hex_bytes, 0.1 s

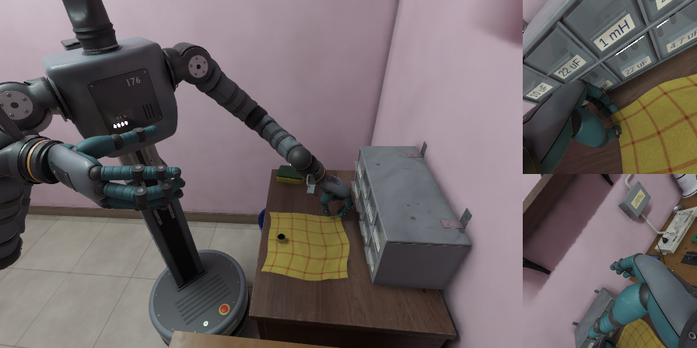R -156 199 318, 87 10 49, 48 10 -87, 96, tips 15 -12 123, 21 106 124, 4 106 125, -13 107 122, -28 104 102. L 172 613 578, -1 100 -1, -100 -1 -2, 21, tips 15 -29 124, 24 -65 125, 6 -65 126, -10 -40 66, -22 -39 60. Camera 642, -5 61 79, 100 8 0

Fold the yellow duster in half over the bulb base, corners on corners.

8008008008008008000008008008008008008008008008008008008008008008007FE80582F800800800C85800800800800800800800800800800800800800800800
